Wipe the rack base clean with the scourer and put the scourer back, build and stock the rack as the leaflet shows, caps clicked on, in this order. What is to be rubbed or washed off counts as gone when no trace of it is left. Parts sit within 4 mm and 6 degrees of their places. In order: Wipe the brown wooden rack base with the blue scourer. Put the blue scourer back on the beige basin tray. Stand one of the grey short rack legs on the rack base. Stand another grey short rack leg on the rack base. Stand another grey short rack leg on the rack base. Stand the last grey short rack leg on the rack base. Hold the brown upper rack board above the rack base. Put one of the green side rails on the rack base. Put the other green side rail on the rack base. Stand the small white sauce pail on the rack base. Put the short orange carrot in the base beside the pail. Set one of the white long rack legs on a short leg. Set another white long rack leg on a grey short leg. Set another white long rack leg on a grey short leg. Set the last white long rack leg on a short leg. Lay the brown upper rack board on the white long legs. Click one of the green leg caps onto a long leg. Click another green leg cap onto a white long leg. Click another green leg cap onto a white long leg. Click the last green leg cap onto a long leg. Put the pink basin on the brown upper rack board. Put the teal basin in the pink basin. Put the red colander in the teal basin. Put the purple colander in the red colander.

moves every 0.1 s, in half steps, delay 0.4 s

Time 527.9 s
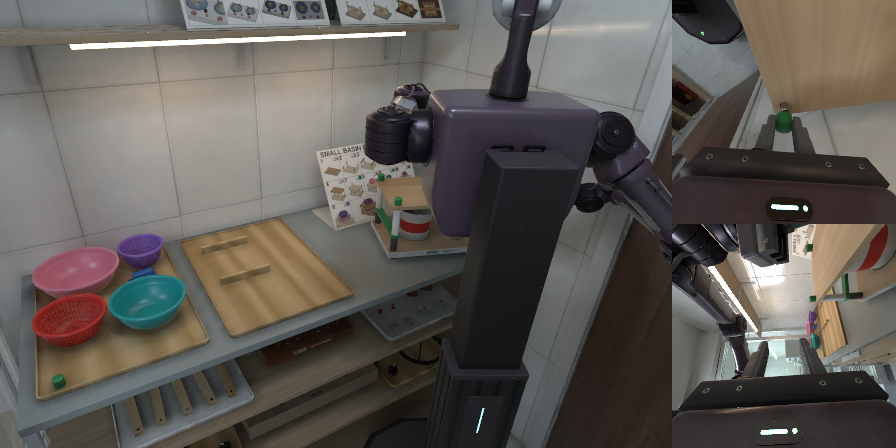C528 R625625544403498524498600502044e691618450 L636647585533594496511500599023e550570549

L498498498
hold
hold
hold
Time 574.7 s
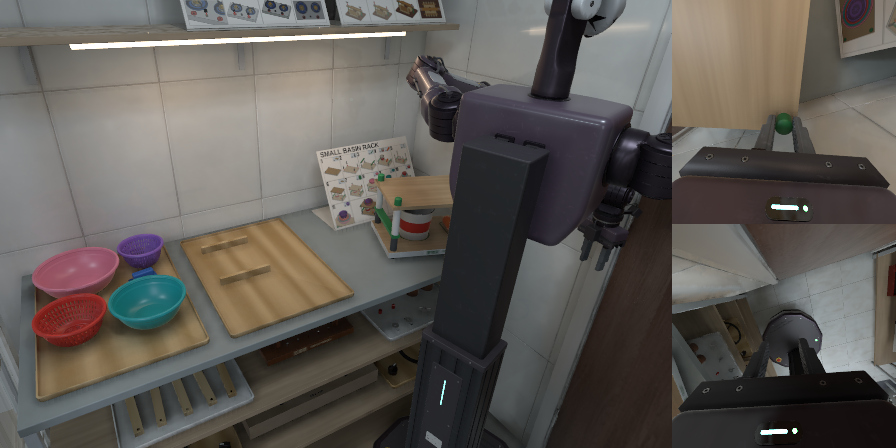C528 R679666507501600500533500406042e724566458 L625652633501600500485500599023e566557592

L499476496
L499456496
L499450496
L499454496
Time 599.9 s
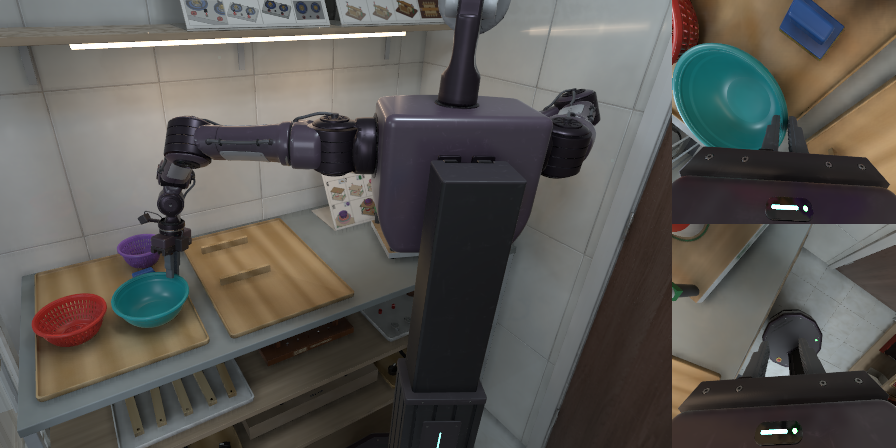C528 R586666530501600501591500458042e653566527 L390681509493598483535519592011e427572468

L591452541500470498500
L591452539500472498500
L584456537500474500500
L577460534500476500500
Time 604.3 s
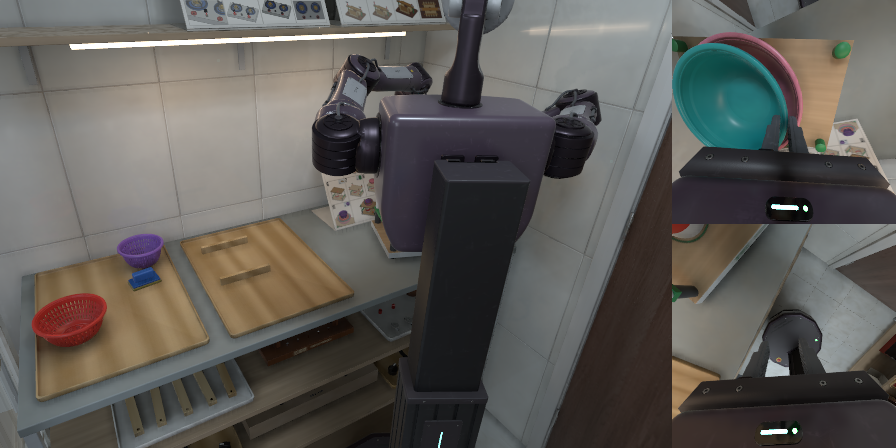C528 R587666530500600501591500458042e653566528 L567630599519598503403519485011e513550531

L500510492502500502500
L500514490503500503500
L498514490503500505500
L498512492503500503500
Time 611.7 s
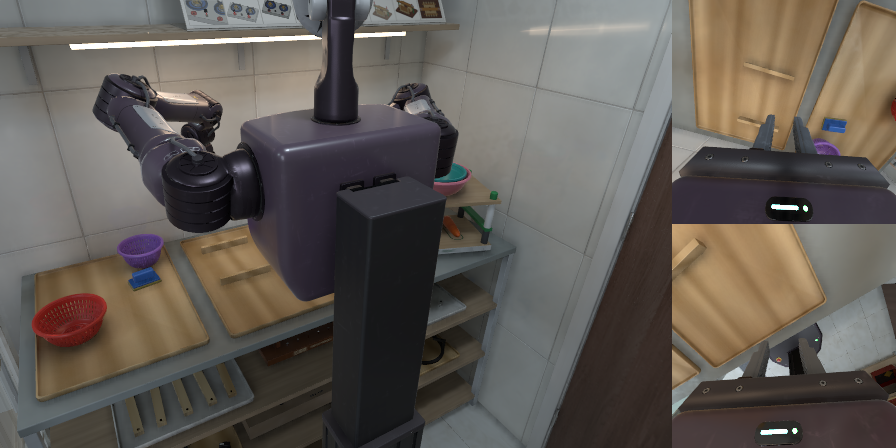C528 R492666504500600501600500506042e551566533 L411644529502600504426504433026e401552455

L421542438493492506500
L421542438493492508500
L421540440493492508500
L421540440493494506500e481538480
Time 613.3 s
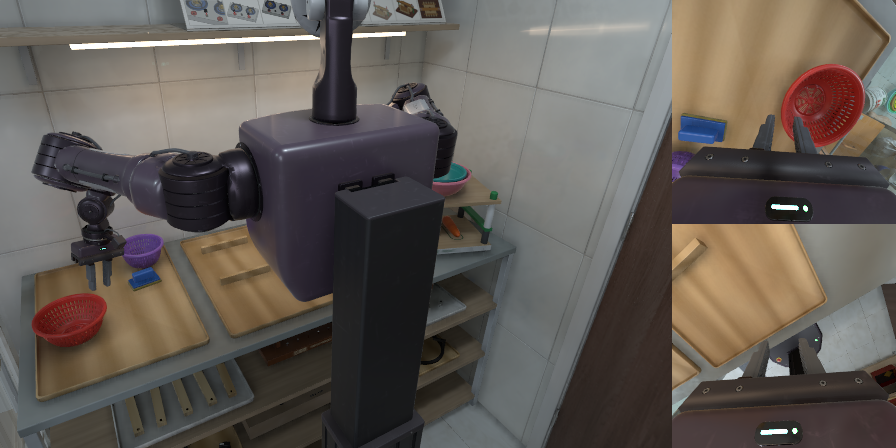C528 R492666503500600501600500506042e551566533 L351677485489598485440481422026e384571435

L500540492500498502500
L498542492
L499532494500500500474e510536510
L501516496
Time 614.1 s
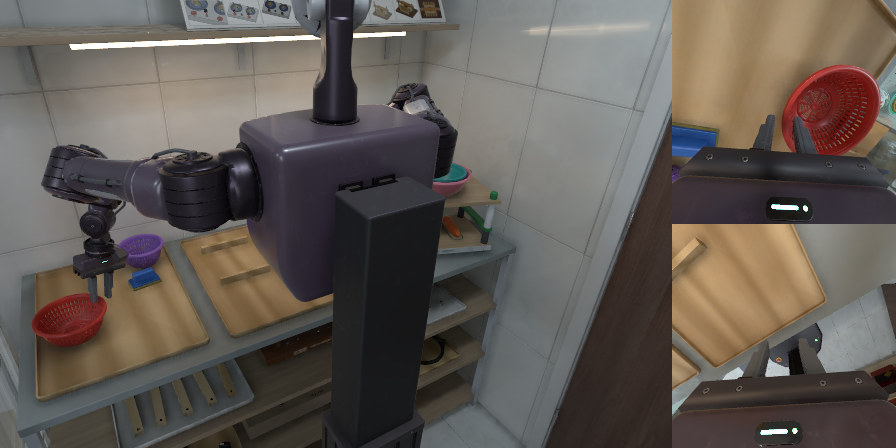C528 R492666503500600501600500506042e551566533 L350687483488598484441481422022e385579436

hold
hold
L504496499
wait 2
L504498499
hold
L503492497
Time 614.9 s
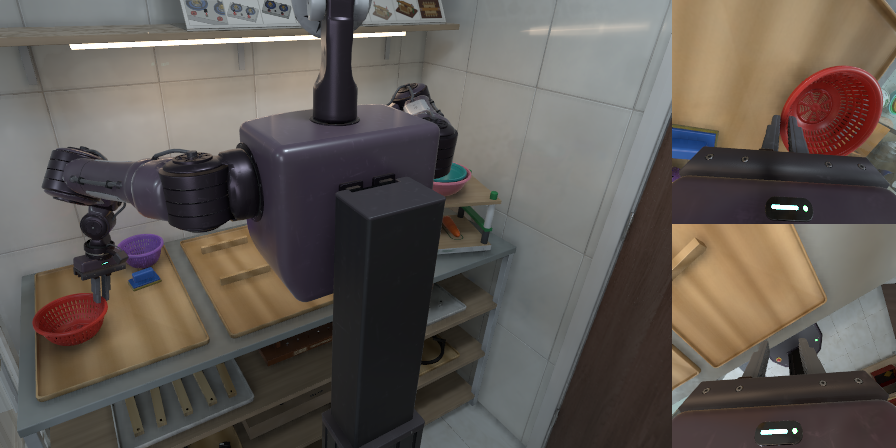C528 R492666503500600501600500506042e551566533 L350687484488598485441481422011e385579436

L502466498
L502438498
L503414497
L503398497
L503392497
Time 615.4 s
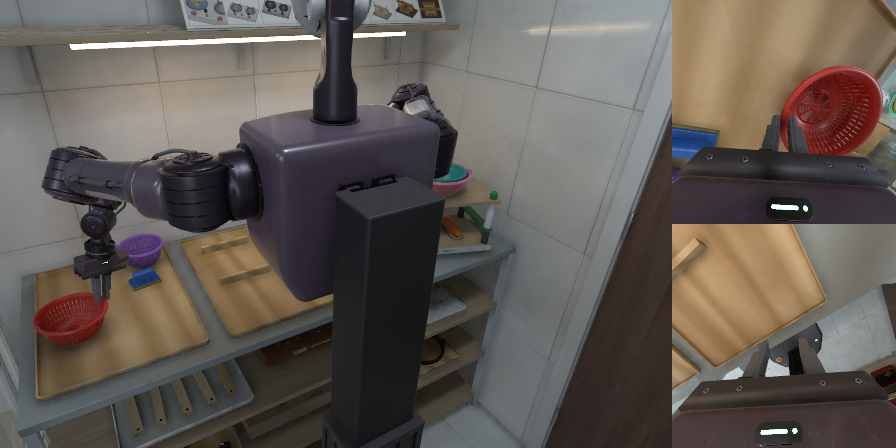C528 R492666503500600501600500506042e551566533 L350684484488598485441481422011e384577435

L503394497e500444492
L503394497e506436499
L504392499e511434502
L504392499e515434503
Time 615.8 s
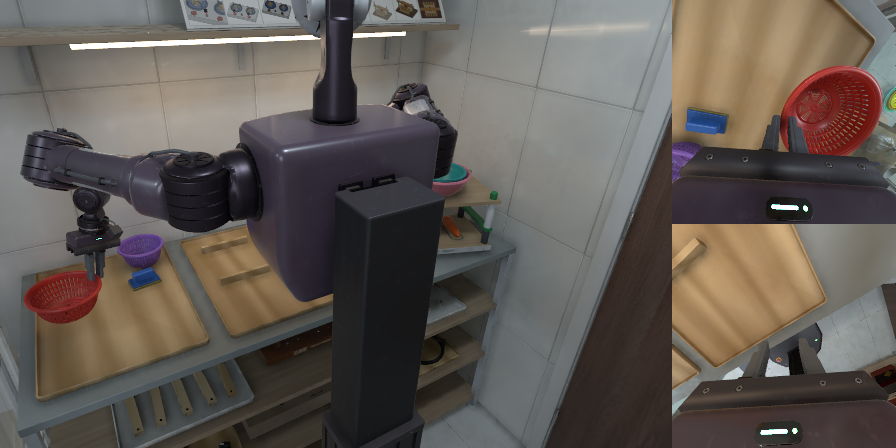C528 R492666503500600501600500506042e551566533 L350663484488598485441481422011e381566429

L503396497e522432505
L503396497e526434509
L503396497e531434512
L503414497e532444515
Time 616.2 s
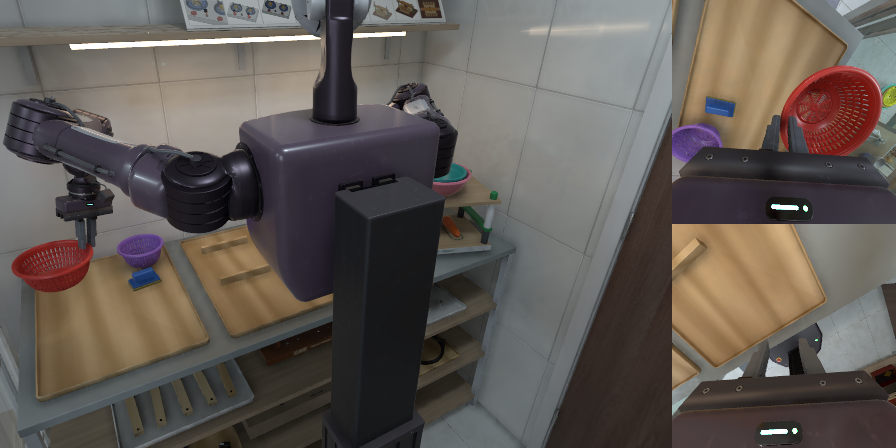C528 R492666503500600501600500506042e551566533 L350640484488598485441481422011e382551427

L503436497e528458516
L502466498e518480515
L502488500
hold
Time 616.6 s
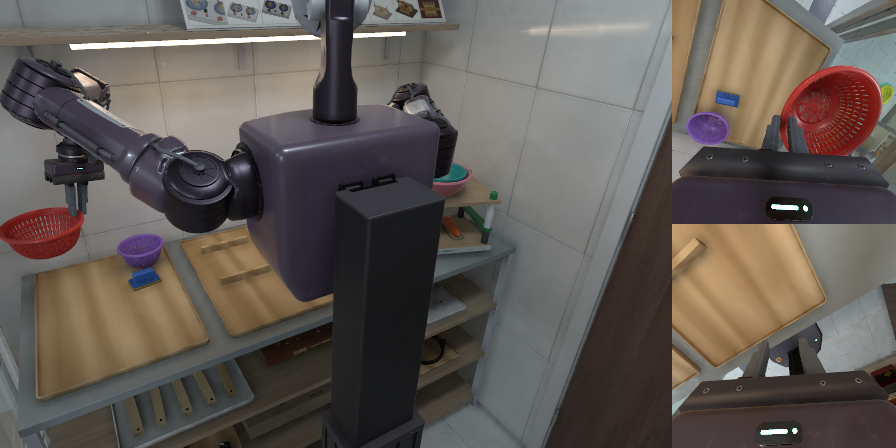C528 R492666503500600501600500506042e551566533 L350619483488598485441481422011e388536427

hold
hold
hold
hold
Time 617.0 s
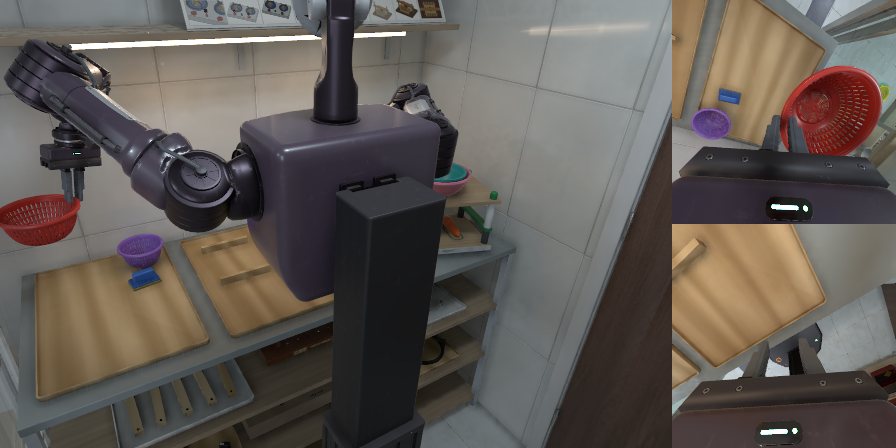C528 R492666503500600501600500506042e551566533 L350614484488598485441481422011e390533427

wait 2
B500498497
B500492487
L508498498 B501484472
B501475458
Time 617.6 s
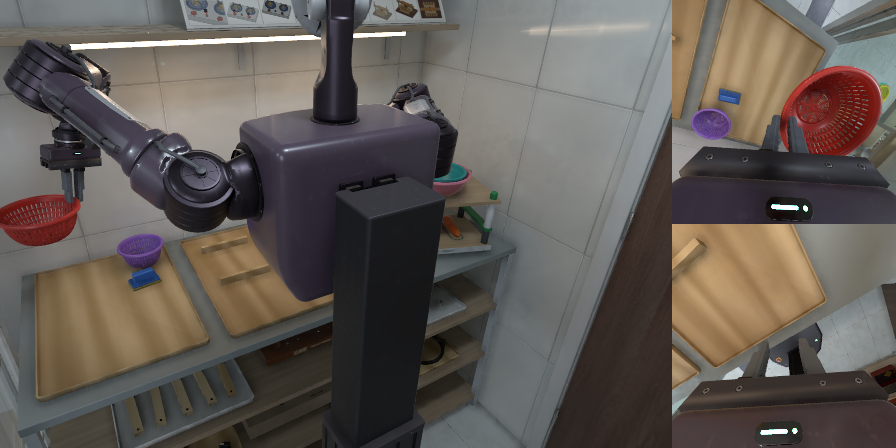C528 R492666503500600501600500506042e551566533 L350615484488598485441481422011e390533427

B500467447
B500461438
B500458431
L501496494 B500457429
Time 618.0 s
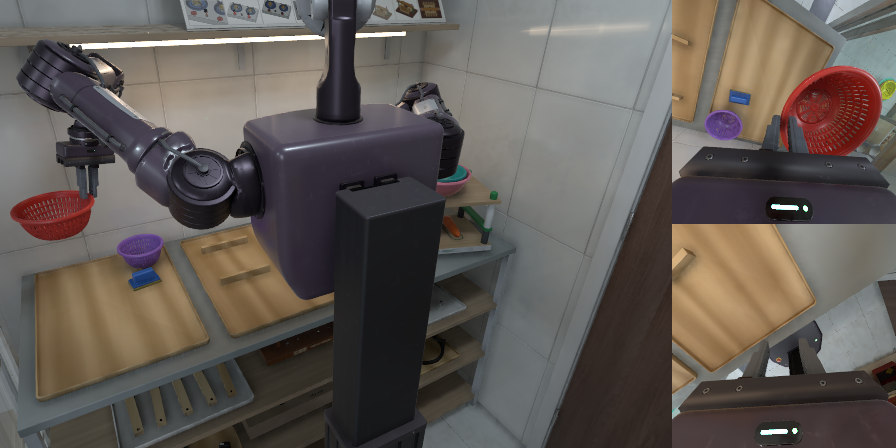C528 R503666507501600501600499498042e566566533 L361615498488598486435481426011e397533440

B499457429
B499459432
B500463439
B500469448
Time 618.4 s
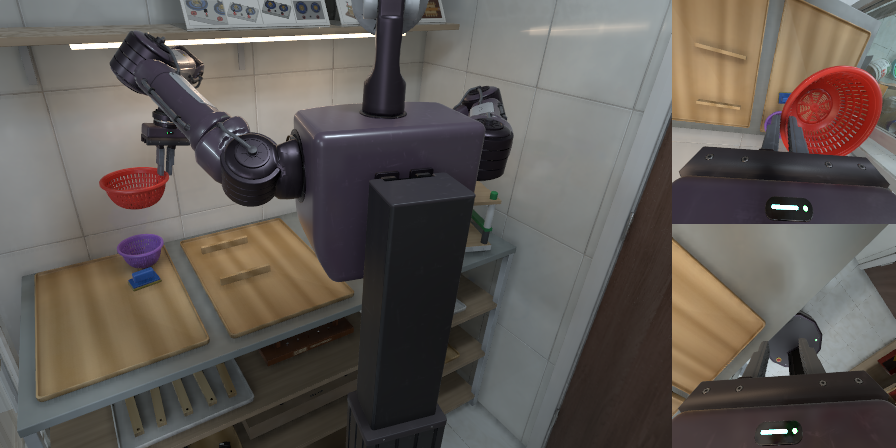C528 R540666516500600501598500478042e605566527 L399615536484598488421480441011e420533470

B500475460
B500484473
B501493487
B502496492
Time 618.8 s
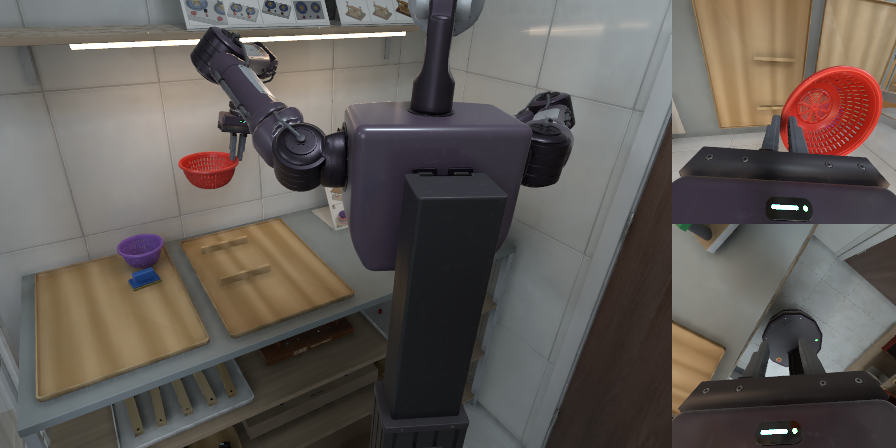C528 R573666515500600501592500460042e639566514 L438614562482598492412480457011e447533493

B506492484
B511484469
B515476454
B517469443
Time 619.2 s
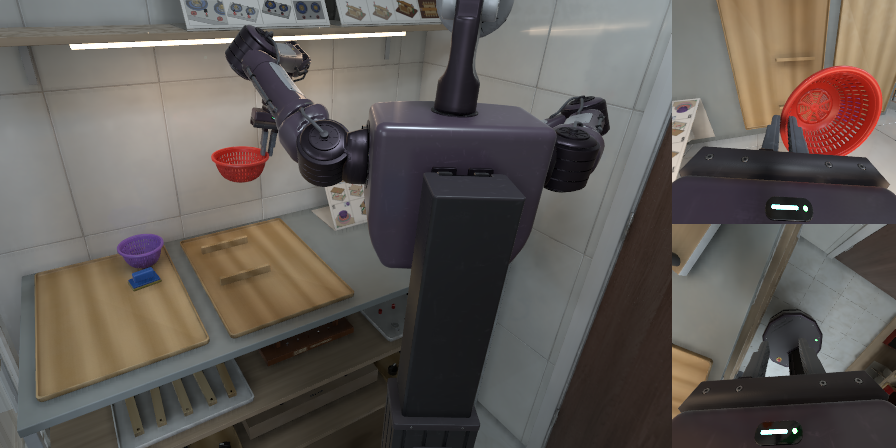C528 R582666514500600501589500455042e648566510 L450614568482598493409481462011e455534500

B520464435
B521462431
B521462429
B520463430
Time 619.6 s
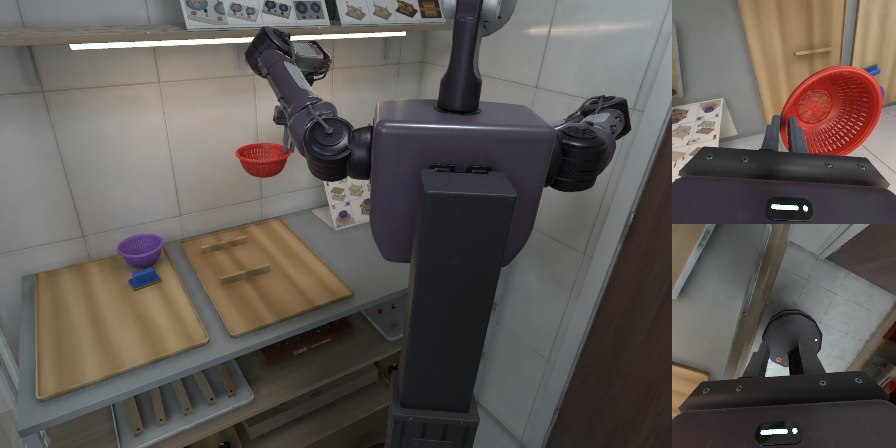C528 R602666515501600500583499444042e668566501 L478615586482598495405481474011e476533518

B520466434
B518470441
B515474451
B511480464
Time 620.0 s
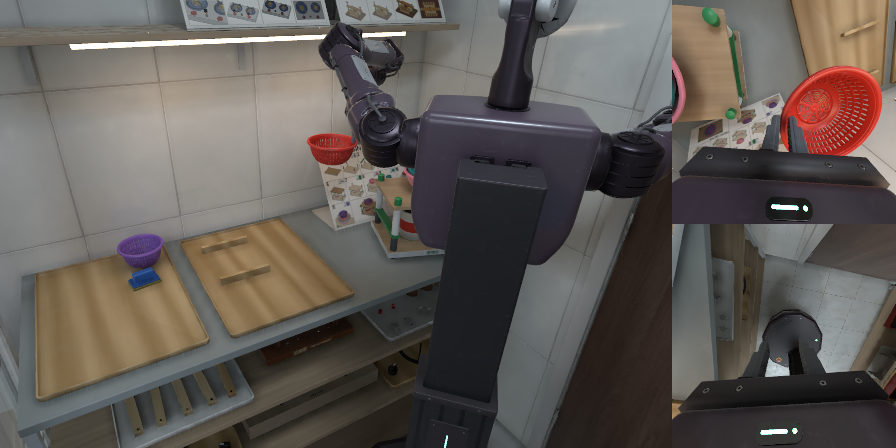C528 R637666511501600500569500427042e698566484 L531615606481598499402481495011e513533540

B507488478
B502496491
hold
hold
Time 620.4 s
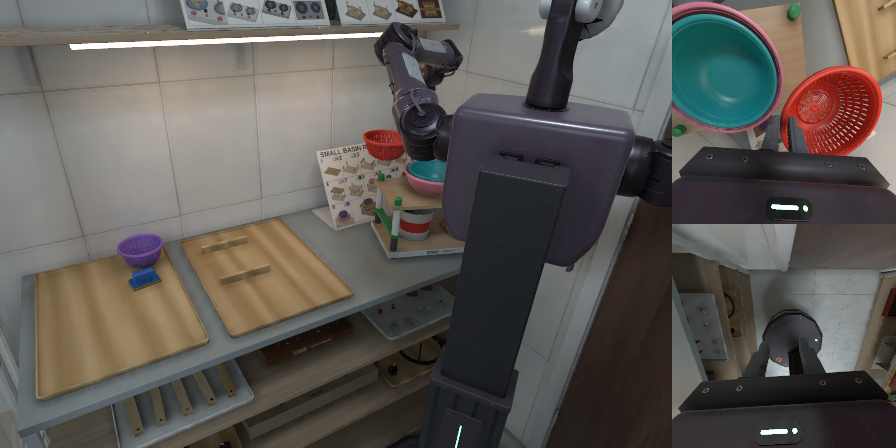C528 R661666503500600500557500418042e716566467 L572614614480598502403480510011e542533551

hold
hold
hold
hold
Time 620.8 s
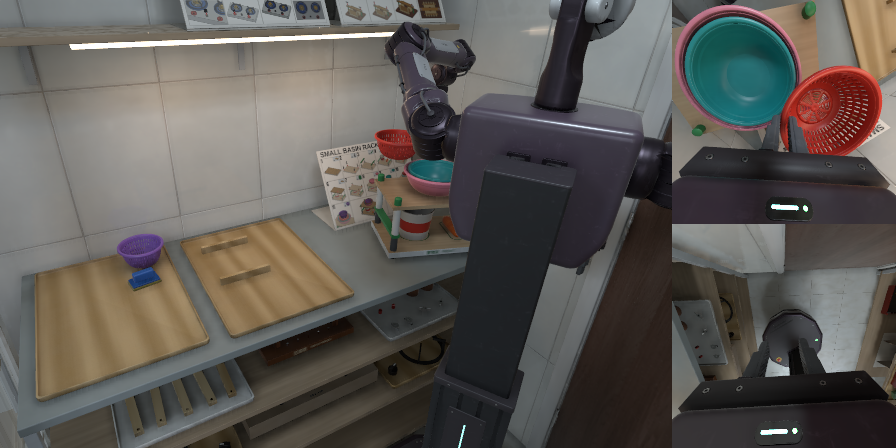C528 R661665502501600500556500417042e718566466 L573614614481598502402481511011e544533552

hold
hold
hold
L503478495500502500500
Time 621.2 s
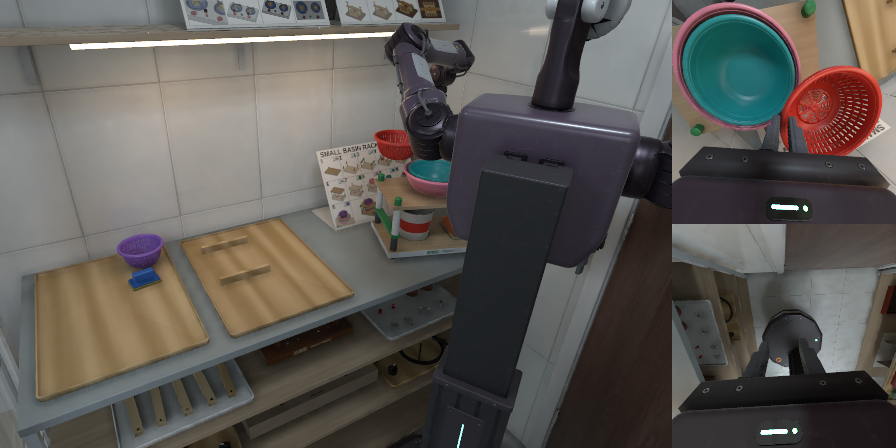C528 R663666502501600500555500417042e718566465 L575615614481598502403481512011e545533552

L510460490500504500500
L530468471500514500500e517472486
L549488454500524502500e512478487
L563500443500532502500e510486492
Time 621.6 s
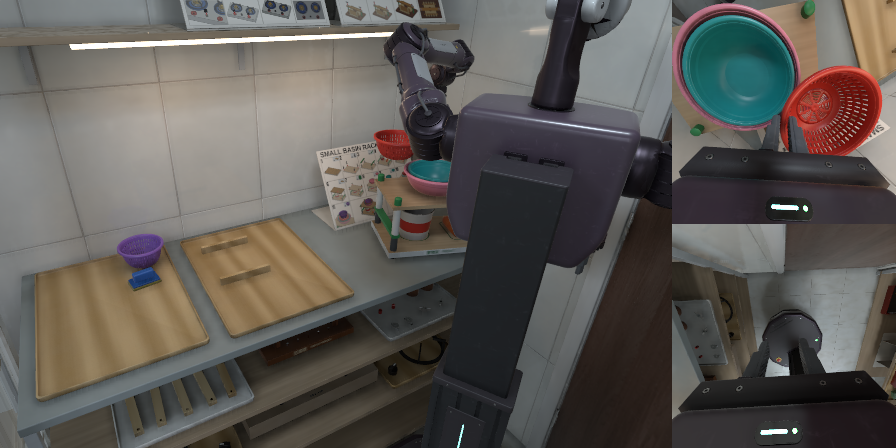C528 R662666502501600500555500417042e718566465 L574613614481598502403481512011e545533551

L570510437500536500500e513492495
L571528439500536500500e516500500
L569546442500534500500e522508507
L562564447500530498500e527518512
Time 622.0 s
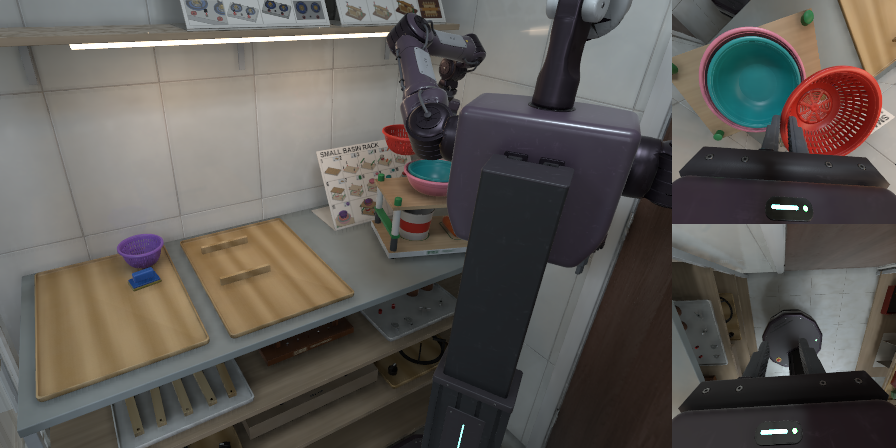C528 R662666502501600500555500417042e718566465 L584609606481598506406480528011e546527548

L553574453500526498500
L532566470500516500500
L513552485500508500500
L503530493
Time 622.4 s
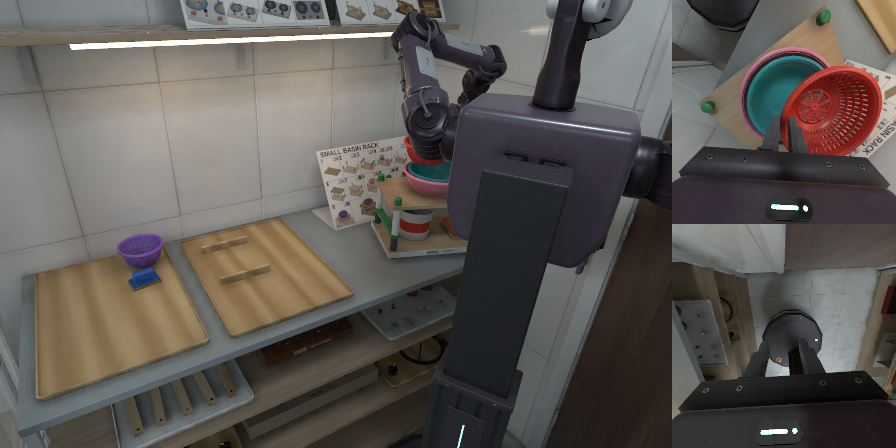C528 R662666502501600500555500417042e718566465 L599619594483598511417480552011e550528549

hold
hold
hold
hold
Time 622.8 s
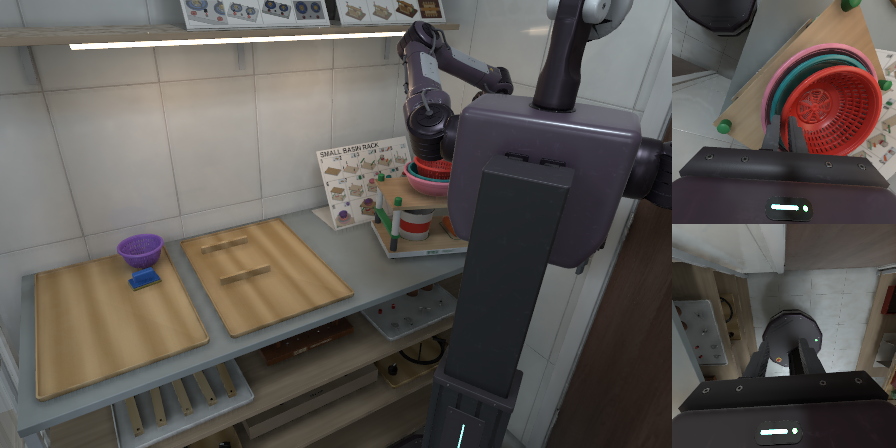C528 R662666502501600500555500417042e718566465 L604631590484598512421480558011e553533552

hold
L498498500
L498498500
hold
L500498498
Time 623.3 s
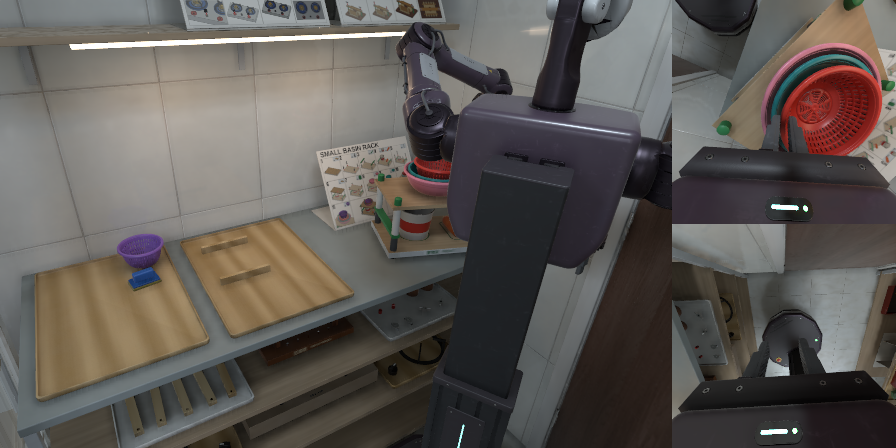C528 R662666502501600500555500417042e718566465 L604631590484598512421481558011e553533552

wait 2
L498502498497500495500
L496506499494500491500
L494508499494500491500
L496506499494500493500
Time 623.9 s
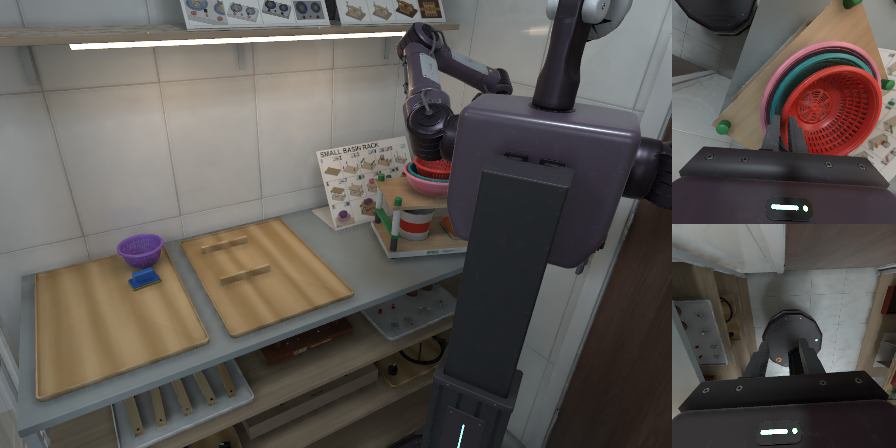C528 R662666502501600500555500417042e718566465 L604631590484598512421481558011e553533552

L497506497e496518509
L499508496e500520510
hold
L500500498
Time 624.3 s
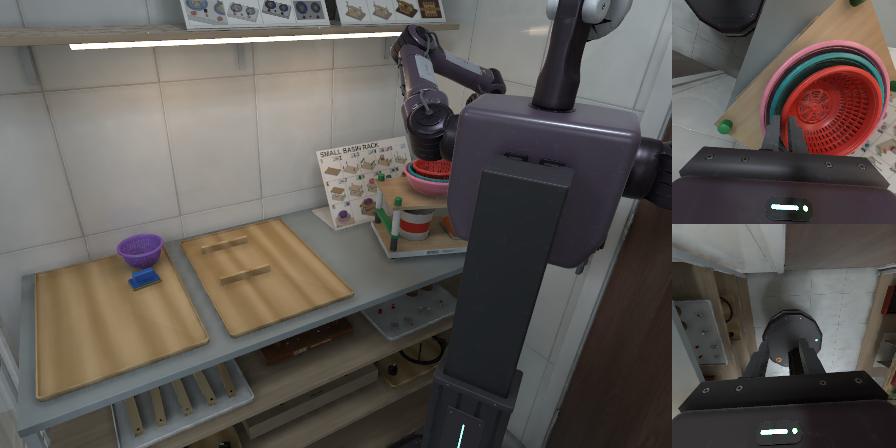C528 R662666502501600500555500417042e718566465 L603633591491599507420488559011e548535553

hold
hold
hold
L497498497500500500511
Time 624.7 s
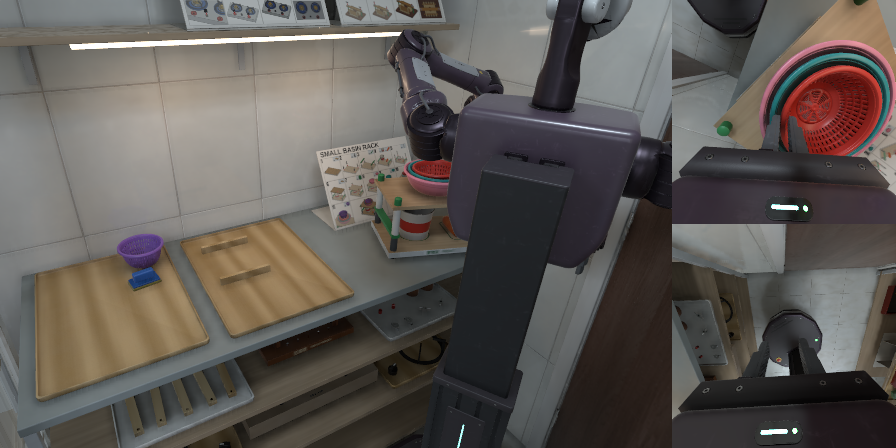C528 R662666502501600500555500417042e718566465 L603634591491599507420489559011e548537554

hold
hold
hold
hold
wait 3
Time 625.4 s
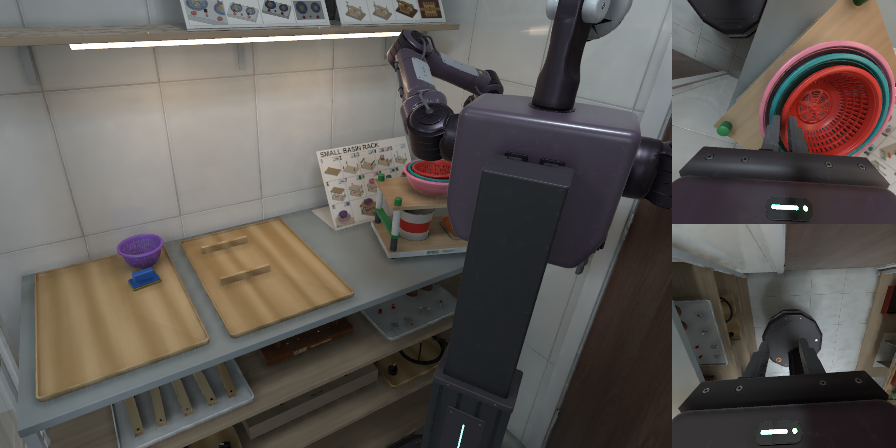C528 R662666502501600500555500417042e718566465 L603634590491599507420489559012e547537554

L500482498
L500466498
L499462496
L499468496
L499482496
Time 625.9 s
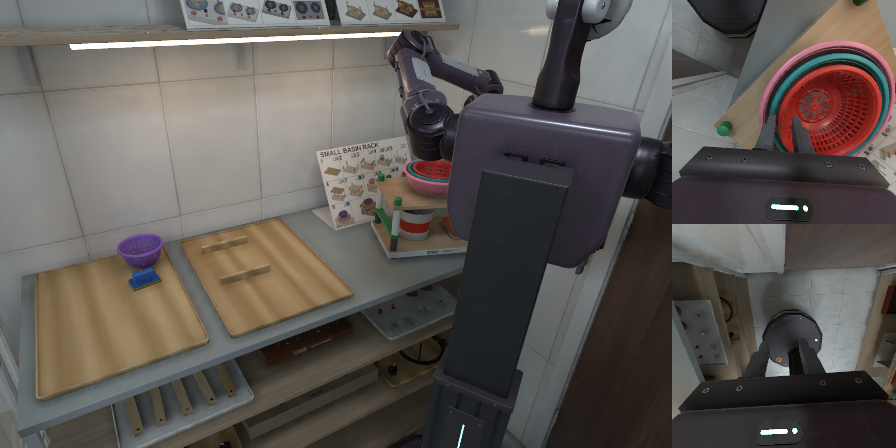C528 R662666502501600500555500417042e718566465 L603634590491599507420489559022e547537554

hold
hold
hold
B496507506
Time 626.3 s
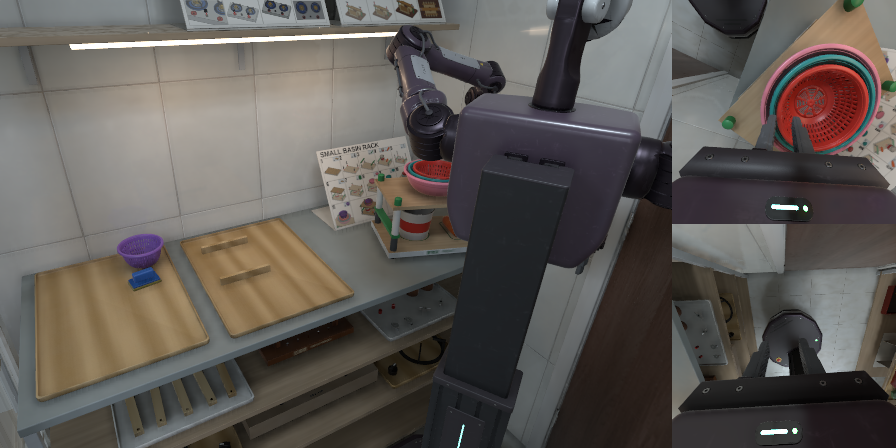C528 R662666502501600500555500417042e718566465 L603627590491599507420489559022e546534552

B489518516
B482531527
B476540536
B471547542
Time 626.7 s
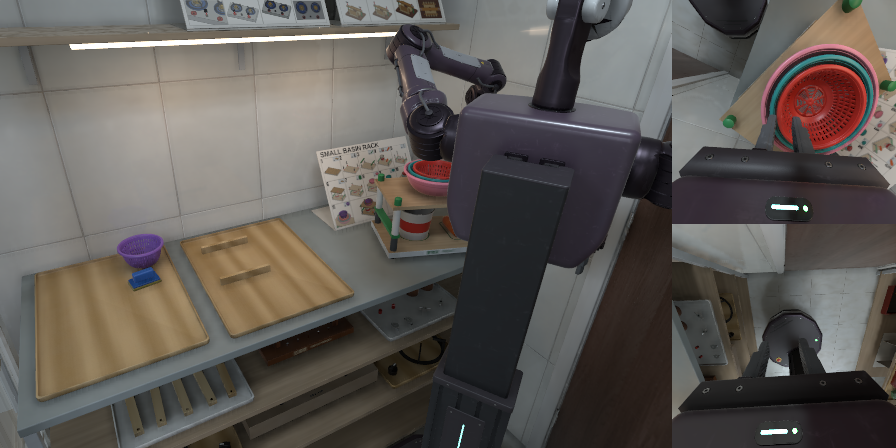C528 R662666502501600500556500417042e716566466 L603627590491599507420489559022e545534552

B469550545
B470549544
B473544539
B478537533
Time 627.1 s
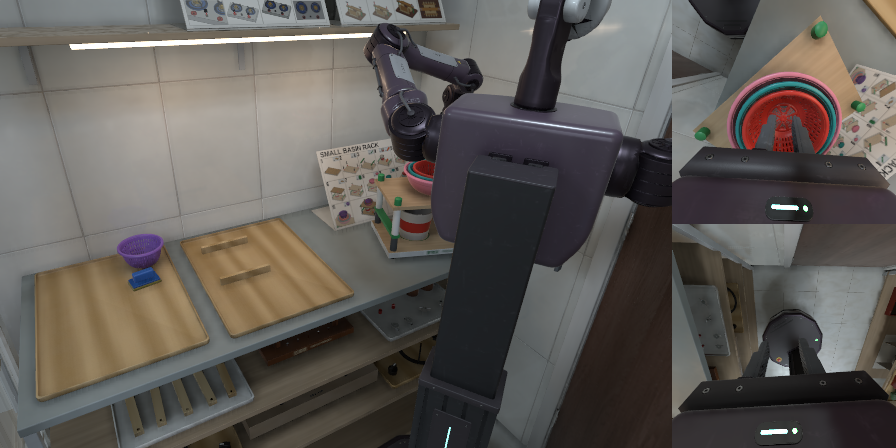C528 R640666507501600500563500422042e694566478 L573627590490599506415488551022e514534545

B484526524
B492514513
hold
hold
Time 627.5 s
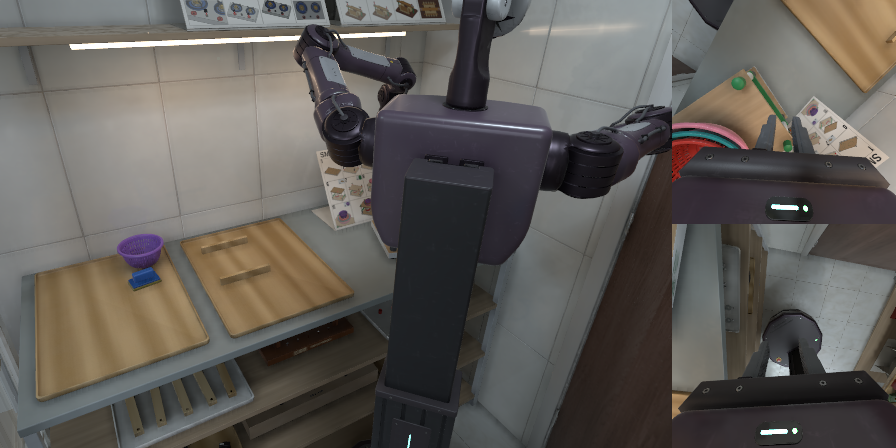C528 R606666511501600500572499431042e666566488 L529627585490599504409489540022e480534534

hold
hold
hold
hold
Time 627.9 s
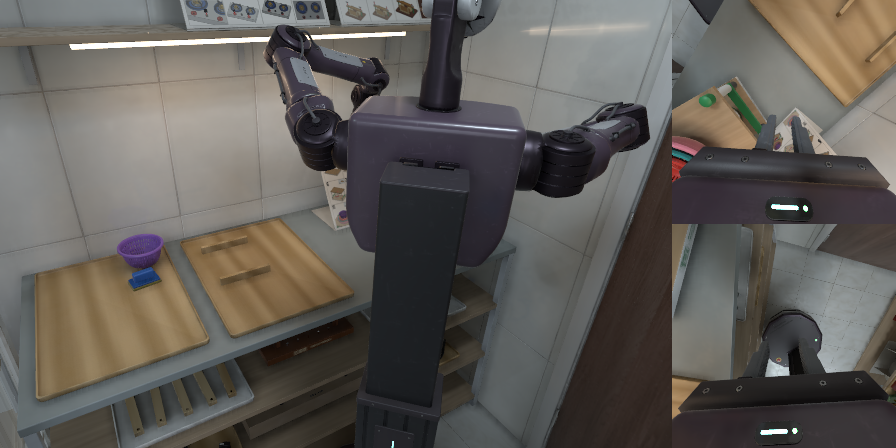C528 R598666511501600500575499433042e661566490 L518627582490599504408489537022e474534532

hold
hold
hold
hold
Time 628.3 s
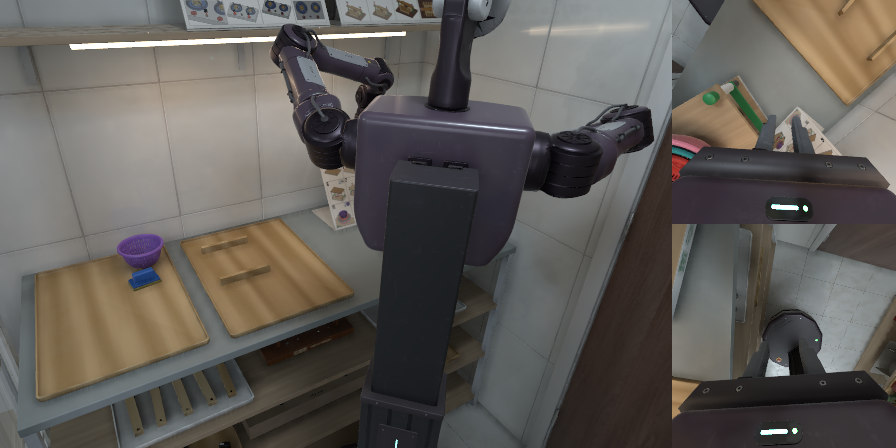C528 R598666511501600500575500433042e661566490 L519626582489599504408489537022e473534531

L469508490500496500504
L435518486500494500500
L410526483500492502500
L397532480500490502500e438518477
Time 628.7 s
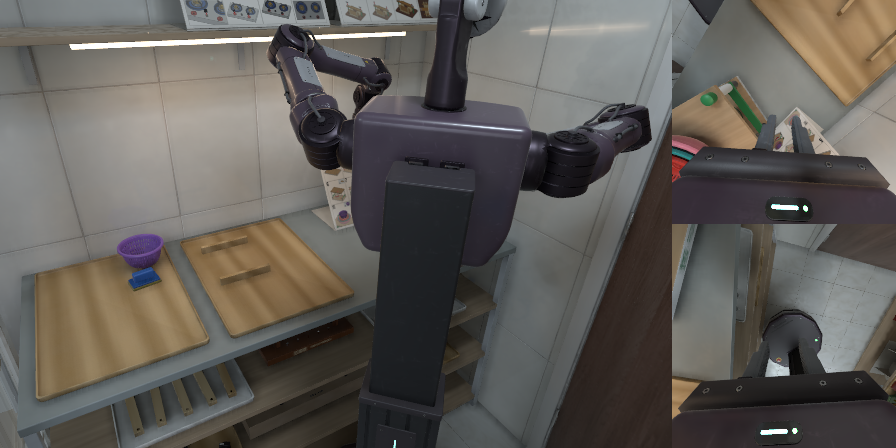C528 R598666512501600500575500433042e661566490 L519627583489599504408489537022e474534532

L395534478500490502500e436520471
L399532479500490502500e438524469
L401532479500490502500e438538469
L400530481501490504500e437548467
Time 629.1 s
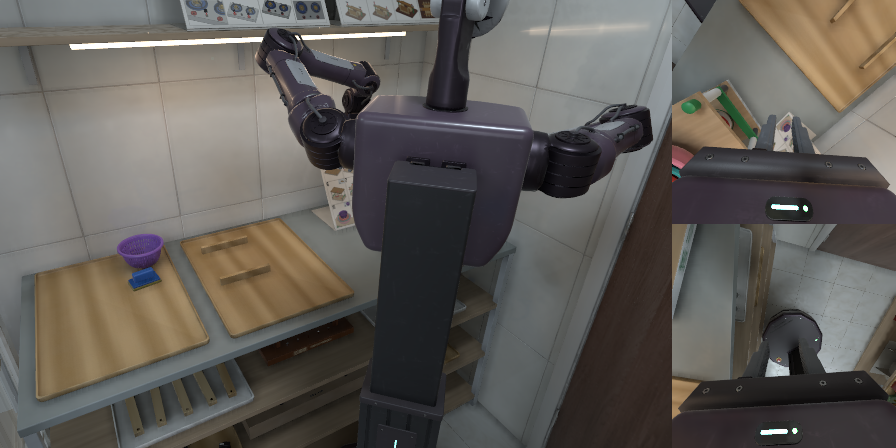C528 R598666511501600500575500433042e661566490 L504631580488599503406488532026e460538527

L397532478501490504500
L397532480500490502500e446550459
L399532479500490502500e452558459
L399532479501490504500e458560458
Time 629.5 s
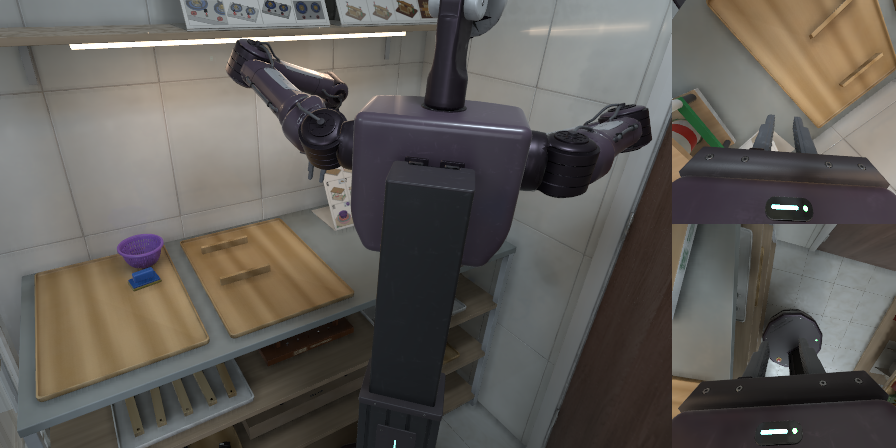C528 R598666511501600500575500433042e661566490 L482639576487599503404487525026e445546518

L399532479501490504500e464556457
L399532479500490502500e470546457
L399532477501490504500e477536462
L399532479501490504500e482526467
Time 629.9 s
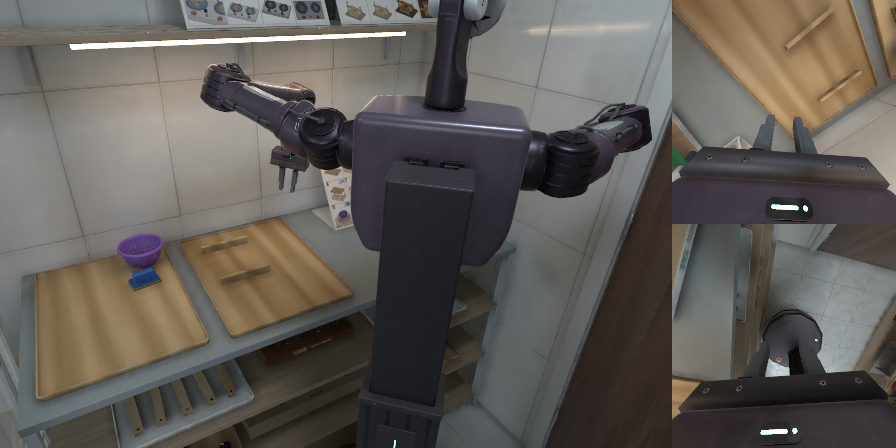C528 R598666511501600500575500433042e661566490 L459647571486599502403486517026e433559507

L399530479500490502500
L399530479500490502500
L399532479501490504500
L400532481501488504500
